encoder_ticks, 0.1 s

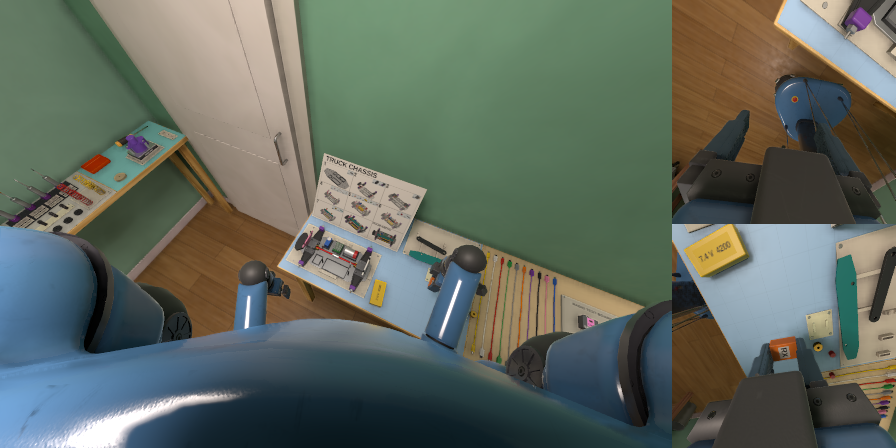R joints 20 -12 120 0 -108 -87, 337 -308 958, -1 1 -100, 92 -40 -1, 35. L joints 11 -29 122 0 -93 -11, 255 250 904, 0 0 -100, 0 -100 0, 94. Torso joints 818. Base. Camera 96 8 1727, 49 5 -87, 11 -99 0
2275,1913,3409,2052,816,1063,35,2174,1723,3435,2048,987,1922,94,818,0,0,2048

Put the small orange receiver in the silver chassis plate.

2132,1910,3411,2064,815,1205,0,2174,1723,3434,2048,987,1922,94,818,0,0,2048
